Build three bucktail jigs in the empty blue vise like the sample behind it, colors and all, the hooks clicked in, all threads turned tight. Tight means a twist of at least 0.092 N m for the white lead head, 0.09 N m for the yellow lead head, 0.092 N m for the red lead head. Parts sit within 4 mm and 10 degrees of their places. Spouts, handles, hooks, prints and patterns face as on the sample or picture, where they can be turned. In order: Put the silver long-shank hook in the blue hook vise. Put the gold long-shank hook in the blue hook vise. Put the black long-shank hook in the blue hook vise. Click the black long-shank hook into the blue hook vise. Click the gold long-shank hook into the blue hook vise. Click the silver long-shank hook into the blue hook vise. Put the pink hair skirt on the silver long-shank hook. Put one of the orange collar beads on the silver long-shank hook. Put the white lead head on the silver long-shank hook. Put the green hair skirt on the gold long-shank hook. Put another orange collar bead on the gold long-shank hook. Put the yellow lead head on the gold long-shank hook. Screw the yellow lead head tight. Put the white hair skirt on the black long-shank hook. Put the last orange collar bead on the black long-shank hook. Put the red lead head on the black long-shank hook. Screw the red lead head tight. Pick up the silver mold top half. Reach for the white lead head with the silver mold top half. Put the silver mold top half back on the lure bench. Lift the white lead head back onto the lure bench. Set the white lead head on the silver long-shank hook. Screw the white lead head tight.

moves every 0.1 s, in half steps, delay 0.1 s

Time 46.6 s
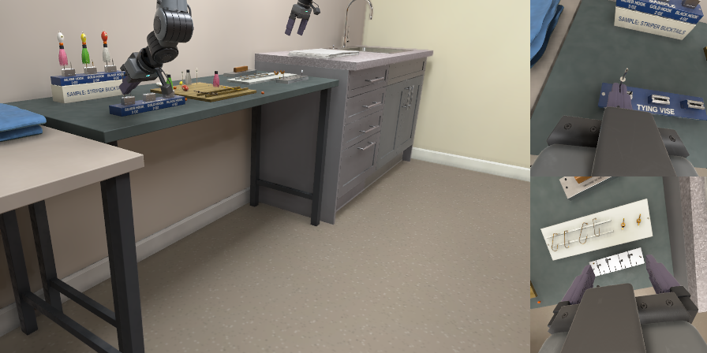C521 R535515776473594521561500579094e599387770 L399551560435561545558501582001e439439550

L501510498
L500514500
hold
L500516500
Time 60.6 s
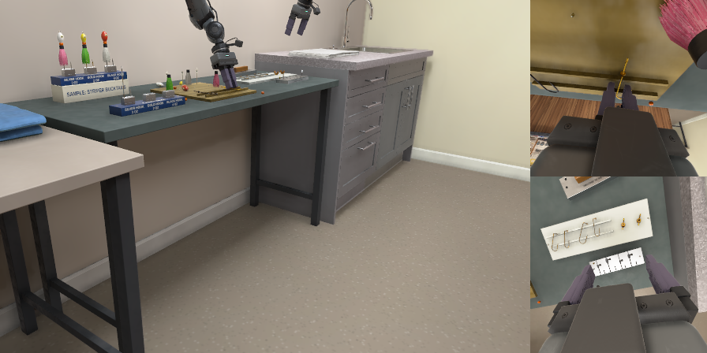C521 R535515776473594521561500579094e599387770 L471563659532591472566500575016e431454624

L500502500
L500500500500500500484
hold
hold
hold
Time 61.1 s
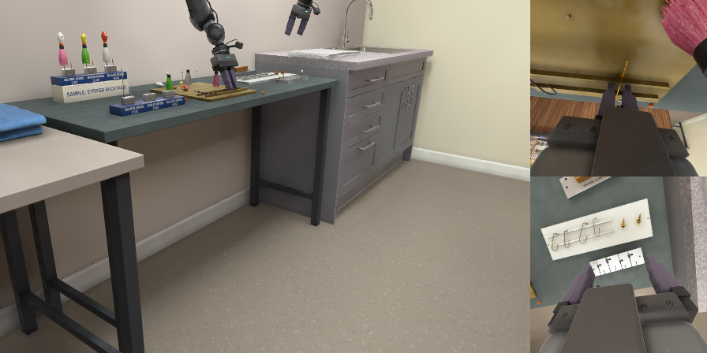C521 R535515776473594521561500579094e599387770 L472564659532591472566500575016e432454624

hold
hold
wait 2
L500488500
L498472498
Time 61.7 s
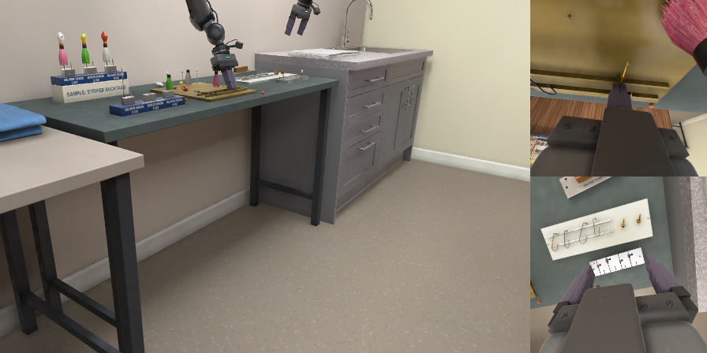C521 R535515776473594521561500579094e599387770 L472564659532591472566500575001e432454624

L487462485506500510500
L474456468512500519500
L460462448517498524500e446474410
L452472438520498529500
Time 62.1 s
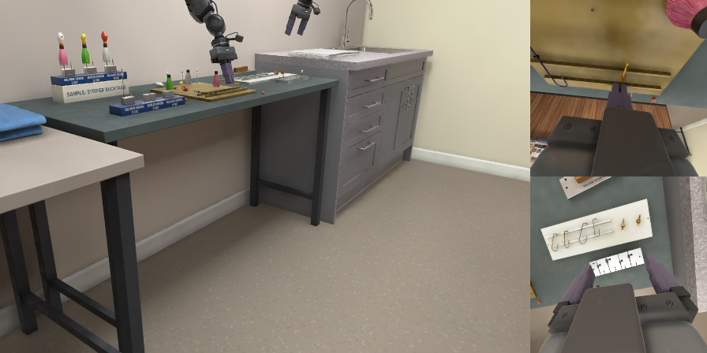C521 R535515776473594521561500579094e599387770 L469556655525594476566501575002e425452614

L449476433522498530500
L449480433522498530500
L447482433522498530500e471450401
L449484433522498530500e471442410
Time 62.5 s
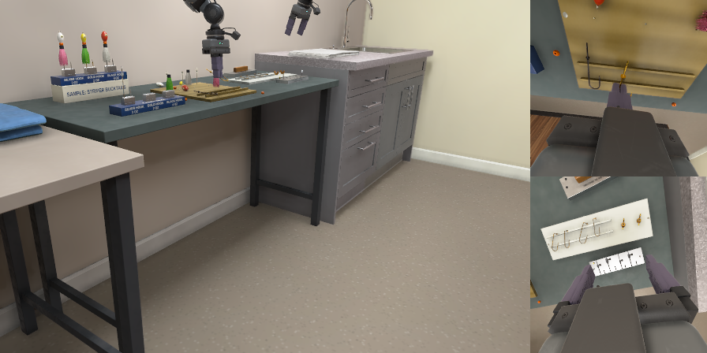C521 R535515776473594521561500579094e599387770 L458550641504600492564504577001e416444591

L452484438521498527500e478444425
L457486445517498524500e481452447
L458488450517498524500e485460466
L458490450519498525500e491472475
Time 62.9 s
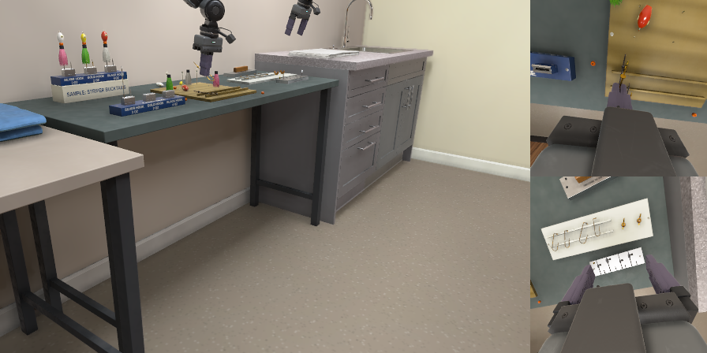C521 R535516776473594521561500579094e599387770 L447547627483598506562505578001e411432575

L458488448520500523500e507486469
L453488444521500525500e525500452
L448488437522498530500e542508440
L445488432524498532500e551508436
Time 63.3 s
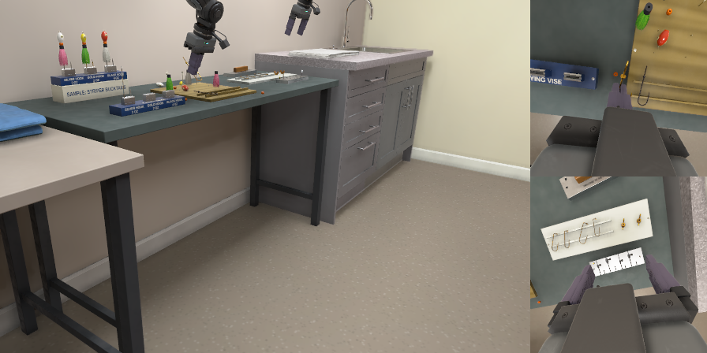C521 R535515776473594521561500579094e599387770 L438544615466592519560505580001e412428567

L443486432526500532500e555506438
L443488432526500530500e555506447
L446490431526500530500e555510455
L448490431526500530500e554518467
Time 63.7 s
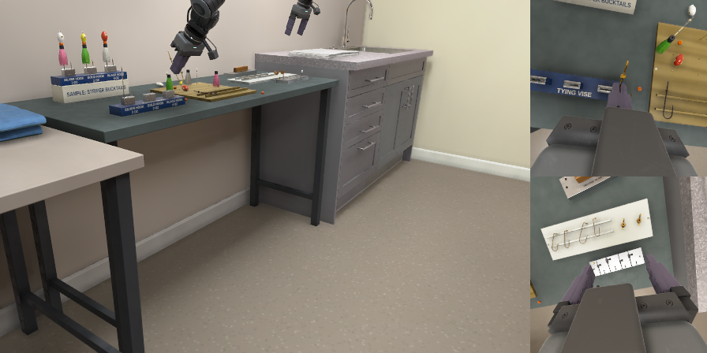C521 R535515776473594521561500579094e599387770 L426541600447578534558504581001e423429553

L450492431526498530500e557526476
L451498434524498528500e563534483
L457504437523500528500e572542491
L467510454518500522500e571546502
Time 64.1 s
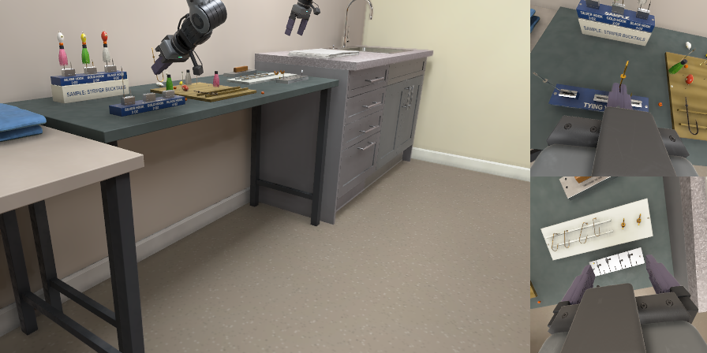C521 R535515776473594521561500579094e599387770 L415540584431556546556502583001e435434547

L482518471511500513500e561542510
L490522488507500506500e546532512
L497522495502498502500e531524509
L500516498
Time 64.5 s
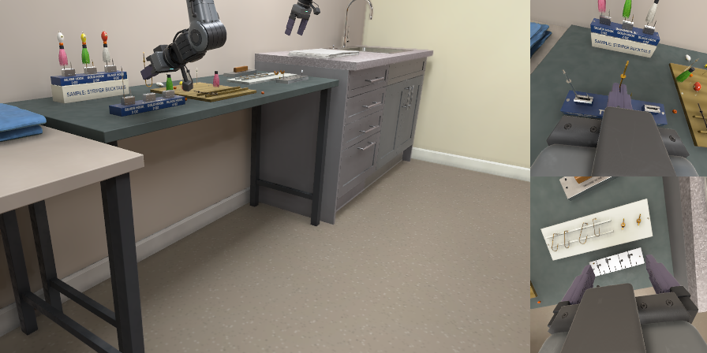C521 R535515776473594521561500579094e598387770 L410543577426543552557500582001e448442549

hold
hold
hold
hold
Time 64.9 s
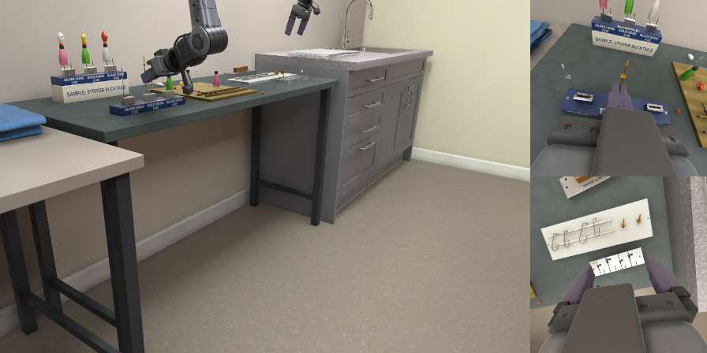C521 R535515776473594521561500579094e599387770 L410545577425543551556500583001e450444549

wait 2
L500506502
L497512503502502500500
L499514504e521514509
L500514502e521512505
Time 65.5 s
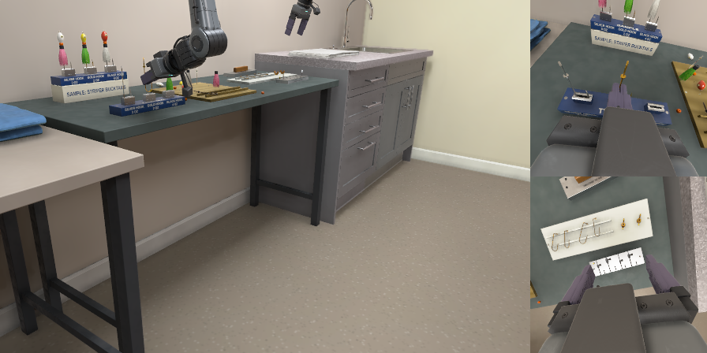C521 R535515776473594521561500579094e599387770 L409546577426542552557500582001e452445551

L500514500e517510506
L500510500e513508507
Le507504504
L500502498
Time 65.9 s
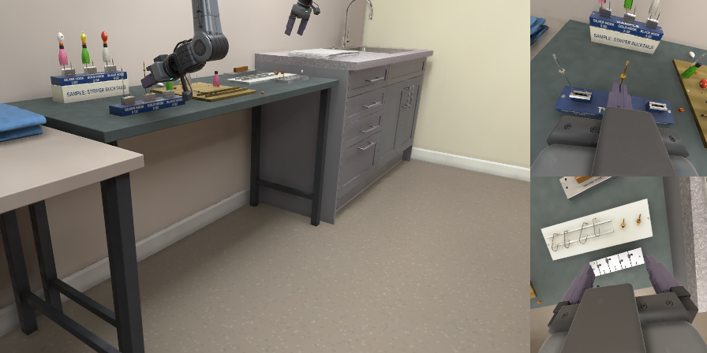C521 R535515776473594521561500579094e599387770 L409549577426542552557500582001e455448552

L500502500
hold
hold
hold
L500506500
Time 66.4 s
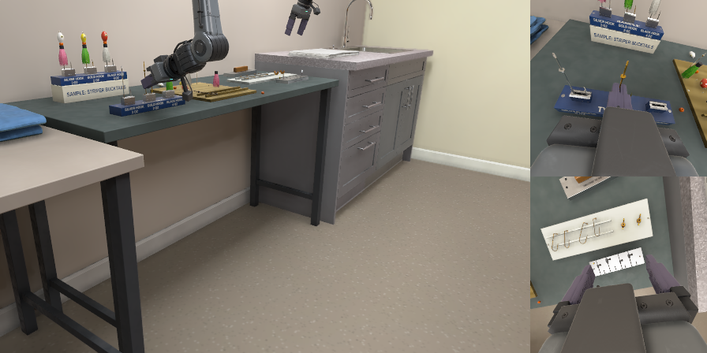C521 R535515776473594521561500579094e598387770 L409549577426543552557500582001e456448552

L500514500
L500518502e522516513
L500516502e522514511
hold
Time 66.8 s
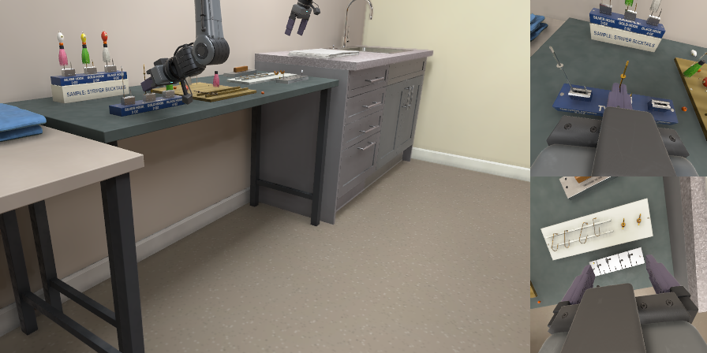C521 R535516775473594521561500579094e599387770 L409551577426542552557500582001e459450554

hold
L502508500
L504502501
hold
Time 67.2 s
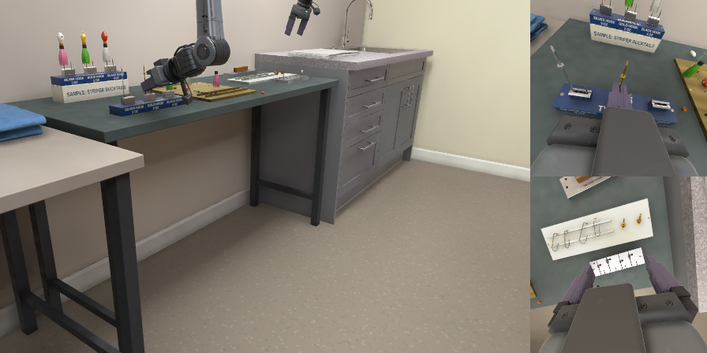C521 R535516776473594521561500579094e599387770 L409551577425542552557499582001e460451555

L502502500
hold
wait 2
L502500500
Le504496493
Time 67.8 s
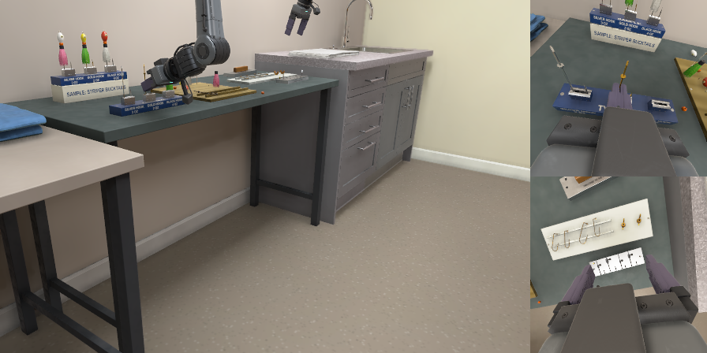C521 R535515776473594521561500579094e599387770 L409551577426542552557500582001e459450554

hold
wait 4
L502500500500500500517
hold
hold
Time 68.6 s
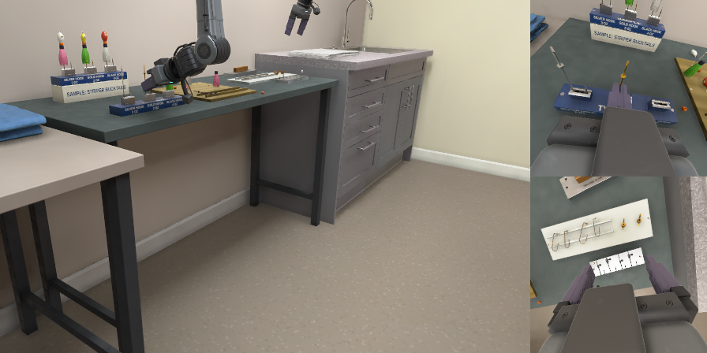C521 R535515776473594521561500579094e599387770 L409551577425542551557500582001e460450553

hold
hold
hold
L498500500
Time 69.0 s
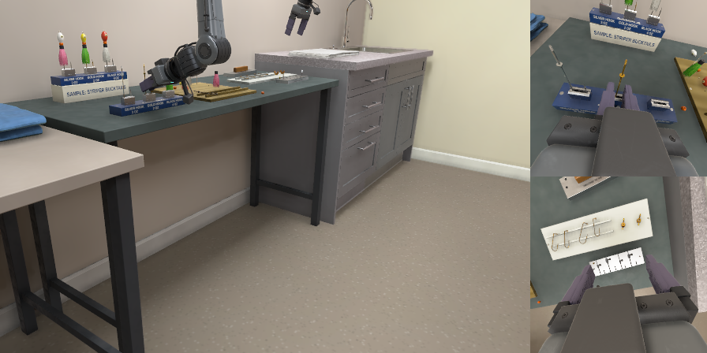C521 R535515776473594521561500579094e599387770 L410551577425542552557500582018e460450553

hold
hold
hold
L510496494e511492488
L520488486498500500540e514482474
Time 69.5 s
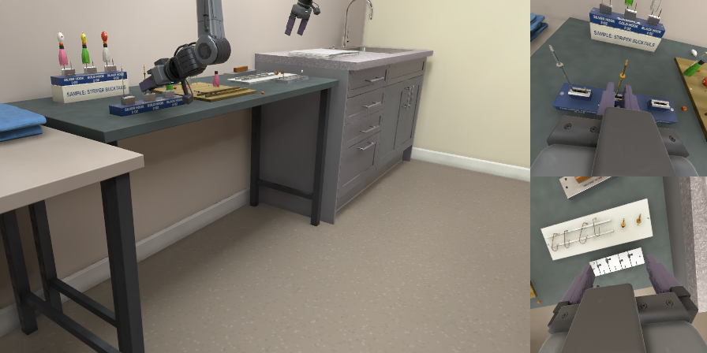C521 R535515776473594521561500579094e599387770 L409551577426542552557500582018e460450553

L535482481495500495540e502460455
L542478487492500490540e487446446
L539482509486500480540
L533488534481502475529
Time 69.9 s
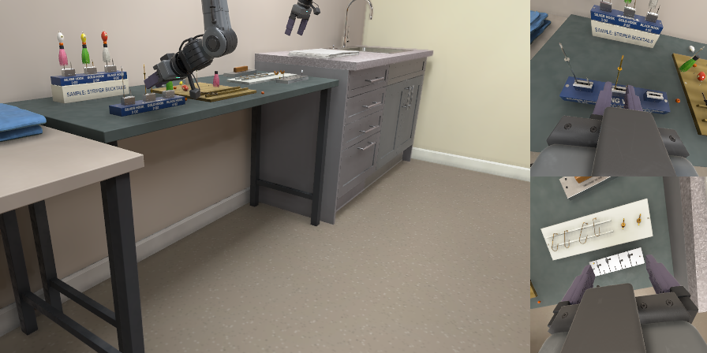C521 R535516776473594521561500579094e599387770 L416548574427547550557501582033e460442544

L529492545479502473500
L528496549478500470500
L526496551478500470500
L523496552480502471500
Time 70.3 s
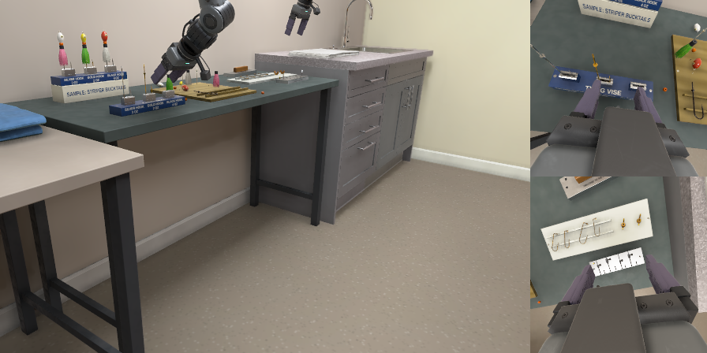C521 R535515776473594521561500579094e599387770 L423546583439568541557502582062e448429537

L524498550480502471500
L524498550478502470500
L521498552478502470500
L521498552480500471500
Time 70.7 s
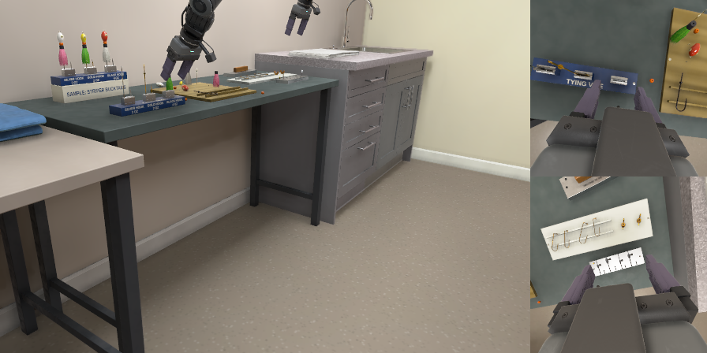C521 R535515776473594521561500579094e599387770 L428545594456585528558503581062e439422537

L522498550480500471500
L524500550478502469500
L521500552478502469500
L521500552480500471500
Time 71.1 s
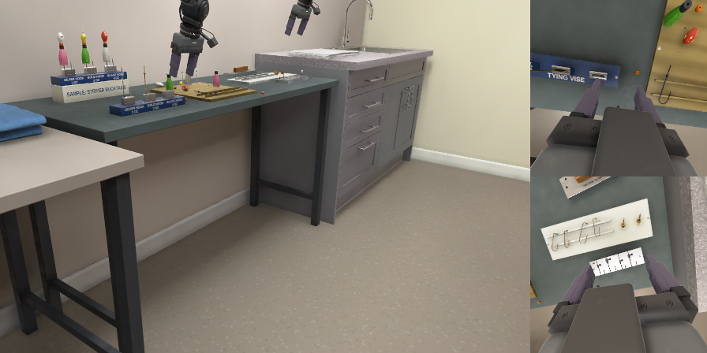C521 R535515776473594521561500579094e599387770 L433545605477596514560503580062e433423541

L522500550480500471500e487552548
L522502550478500469500
L520502549478500469500
L524502550478500469500
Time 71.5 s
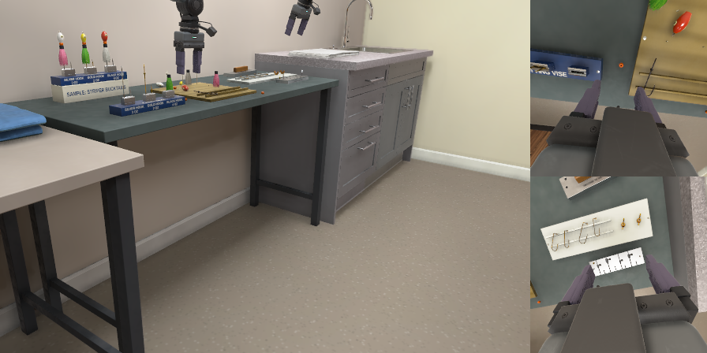C521 R535515776473594521561500579094e599387770 L438544616498600499561502579062e430433551

L524504550478500469500e487566606
L524508550478500469500e475550613
L521512542480500471500e474534607
L521514533483500476500e478520589
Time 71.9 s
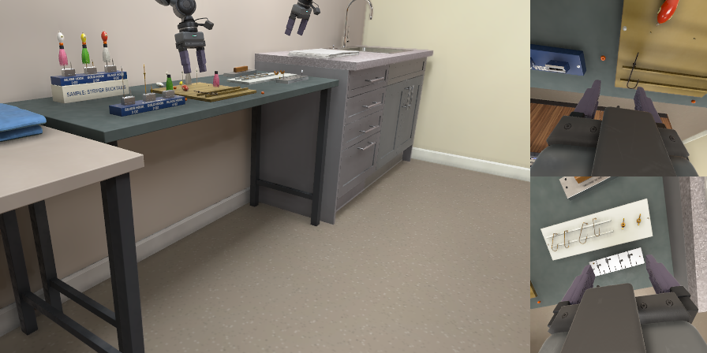C521 R535515776473594521561500579094e599387770 L442545627520597483562501578062e428447572

L516514520487500483500e484510564
L508510508492500490500e489504539
L504506501
L502502500498500498500
